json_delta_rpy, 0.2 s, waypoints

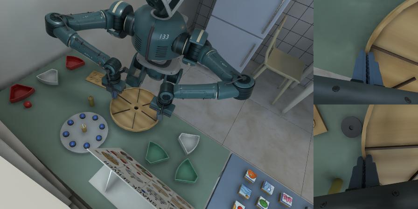R 348 -83 60, 0 1 -100, 4 100 1, 3. L 359 180 59, -1 -1 -100, -4 -100 1, 3. Base. Camera 896 265 870, -59 -12 -79, -38 91 14

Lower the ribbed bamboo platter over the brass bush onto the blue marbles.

{"right": {"position": {"x": 64.6, "y": -44.5, "z": 48.9}, "rotation": {"roll": -0.1, "pitch": 0.0, "yaw": -0.3}, "grip": 0.00}, "left": {"position": {"x": 52.7, "y": -43.6, "z": 49.3}, "rotation": {"roll": 0.0, "pitch": -0.2, "yaw": -0.1}, "grip": 0.00}, "base": {"forward": 0.4, "left": 0.1, "turn_left": 0.0}}
